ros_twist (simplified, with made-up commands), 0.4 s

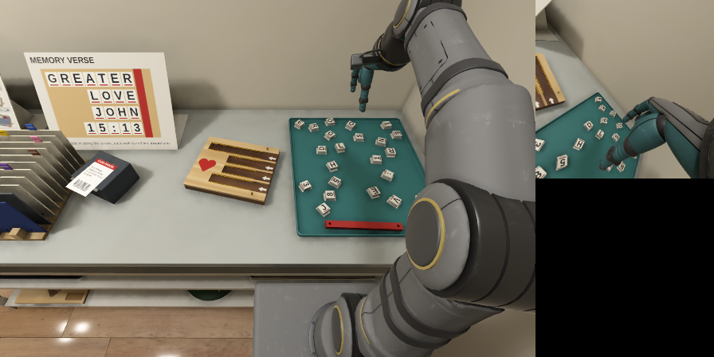R 495 -41 304, -3 -2 -100, 100 5 -4, 42, tips 13 1 106, 13 74 106, 5 37 62. Base. Head 0 53. Camera 13 159 633, 61 0 -79, 0 -100 0

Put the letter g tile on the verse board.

twist: {linear: {x: 0.187, y: -0.027, z: -0.174}, angular: {x: -0.11, y: 0.14, z: 0.45}}
gripper: {position: 0.035}
thumb: {thumb_x: 0.000, thumb_y: 0.016, thumb_z: 0.001}
index: {index_x: 0.001, index_y: -0.032, index_z: -0.002}
middle: {middle_x: 0.000, middle_y: 0.000, middle_z: -0.004}
cmd_vel: {linear: {x: 0.000, y: 0.000}, angular: {z: 0.000}}
head: {pan: 0.00, tilt: 0.00}
